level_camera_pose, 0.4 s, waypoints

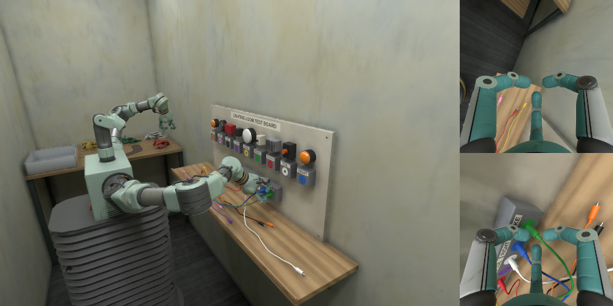R 138 539 1016, 65 70 31, -63 72 -30, 22, tips 0 -19 133, 17 10 133, -16 10 133. L -413 357 1670, 1 81 58, 1 -58 81, 22, tips 0 19 133, 16 -10 133, -17 -9 133. Base. Camera 640, -1 31 95, 100 4 0
R535635504565570531437572470022t500500500i500500500m500500500 L397589667501581558501442581022t500500500i500500500m500500500 B500500500

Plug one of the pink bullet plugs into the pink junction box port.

R526629502566570528435571473022
